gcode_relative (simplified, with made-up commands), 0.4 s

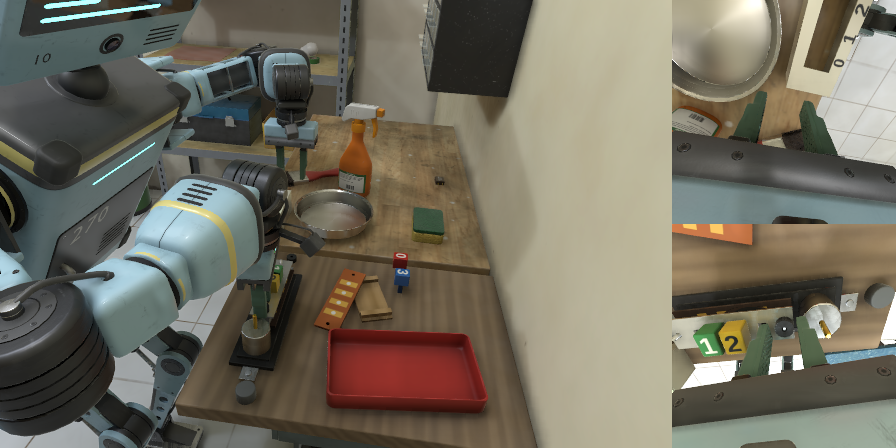R 445 -100 67, 0 0 -100, 21 -98 0, 29. L 372 293 99, 0 -1 -100, -100 -9 0, 38. Base. Camera 655 -587 563, -16 82 -55, 97 22 4

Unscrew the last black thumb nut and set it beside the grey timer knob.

T1 G91 G1 X0.8 Y-0.3 Z-0.4 A0.0 B0.1 C-46.9 S28.9
